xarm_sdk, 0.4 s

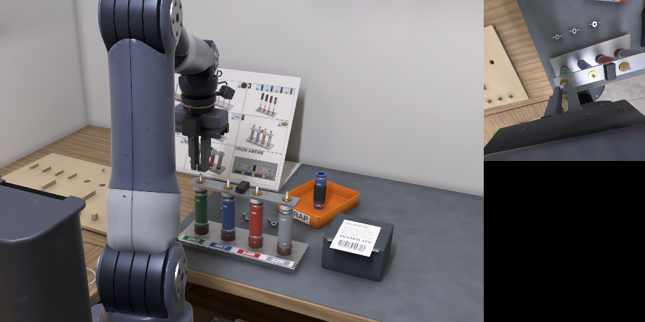R 424 96 177, 0 0 -100, 0 -100 0, 13. Camera -504 -400 652, 84 36 -41, 40 -92 1
arm.set_servo_cartesian([424.3, 96.0, 177.1, 179.9, -0.1, 0.1])
arm.set_gripper_position(99)

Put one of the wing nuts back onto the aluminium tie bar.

arm.set_servo_cartesian([424.9, 96.0, 171.2, 179.9, -0.1, 0.0])
arm.set_gripper_position(2)
